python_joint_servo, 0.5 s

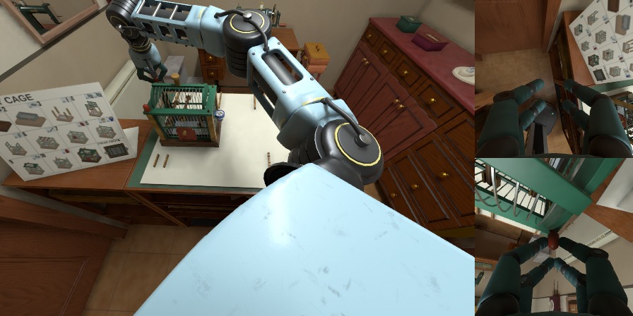R joints 103 30 -103 53 -97 71 136, 709 -298 233, 44 -17 -88, 36 93 0, 12, tips 19 -15 130, 19 14 131, -19 6 131, -19 -5 131. L joints 85 49 -48 100 76 -113 161, 522 260 351, 37 0 -93, 44 -88 18, 27, tips 19 21 131, 19 -22 131, -19 -21 131, -19 21 131. Torso joints 737. Base. Head -50 57. Camera 99 -53 563, 34 -42 -84, -77 -64 0
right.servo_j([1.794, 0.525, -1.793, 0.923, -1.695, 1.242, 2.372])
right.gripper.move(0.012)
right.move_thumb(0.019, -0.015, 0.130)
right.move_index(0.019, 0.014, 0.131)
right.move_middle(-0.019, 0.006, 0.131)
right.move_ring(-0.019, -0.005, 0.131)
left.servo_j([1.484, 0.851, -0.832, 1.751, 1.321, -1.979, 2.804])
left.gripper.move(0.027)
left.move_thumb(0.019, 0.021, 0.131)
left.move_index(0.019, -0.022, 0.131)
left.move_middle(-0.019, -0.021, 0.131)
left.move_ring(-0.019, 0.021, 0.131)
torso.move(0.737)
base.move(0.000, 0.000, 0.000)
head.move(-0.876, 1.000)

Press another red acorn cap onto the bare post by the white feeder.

right.servo_j([1.780, 0.532, -1.796, 0.936, -1.702, 1.222, 2.384])
right.gripper.move(0.000)
right.move_thumb(0.019, -0.006, 0.127)
right.move_index(0.019, 0.000, 0.125)
right.move_middle(-0.019, -0.009, 0.124)
right.move_ring(-0.019, 0.010, 0.124)
left.servo_j([1.484, 0.850, -0.833, 1.750, 1.320, -1.979, 2.803])
head.move(-0.875, 1.000)
